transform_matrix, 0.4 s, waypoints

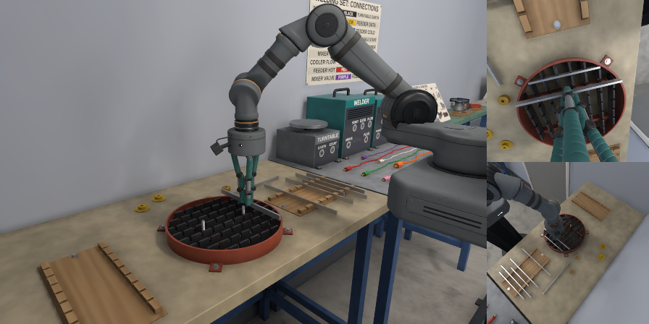R 502 247 69, 0 -1 -100, -87 -50 0, 10. Base. Camera -124 810 440, 72 -63 -30, -66 -75 -1
matrix: 0.501 -0.865 0.002 0.502 -0.865 -0.501 -0.006 0.247 0.006 0.002 -1.000 0.069; gripper: 0.010
base: 0.000 0.000 0.000

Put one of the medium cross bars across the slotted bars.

matrix: 0.501 -0.865 0.021 0.503 -0.865 -0.502 -0.007 0.247 0.017 -0.015 -1.000 0.065; gripper: 0.000
